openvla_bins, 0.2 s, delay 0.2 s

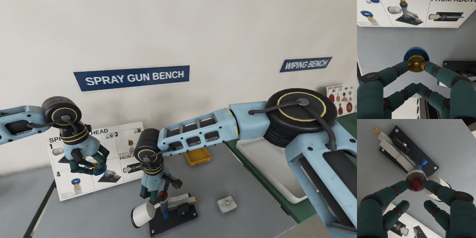R -71 252 432, 0 84 55, -48 48 -73, 24, tips 18 -20 131, 19 20 131, -19 20 131, -19 -20 131. L -290 168 426, 0 84 54, 95 -17 27, 18, tips 19 17 130, 19 -17 130, -19 -4 125, -19 5 125. Base. Camera 633, 0 -84 -54

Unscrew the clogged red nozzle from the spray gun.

128 128 128 128 129 128 54 128 128 128 128 128 128 128 128 128 128 128 128 128 128 128 128 128 128 7 128 128 128 128 128 128 128 128 128 128 128 128 128 128 128
